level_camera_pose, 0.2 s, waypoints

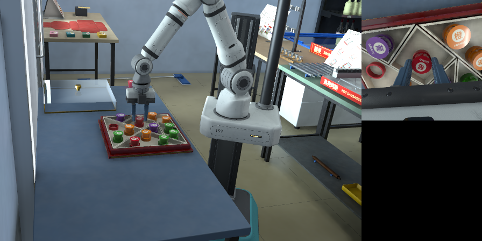R -111 646 1458, 0 100 1, 96 0 26, 37. Base. Camera 1478, 4 40 91, 100 -9 0
R472662615500600501596500526037 B500500500

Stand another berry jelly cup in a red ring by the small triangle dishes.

R472661615500600500596500526054
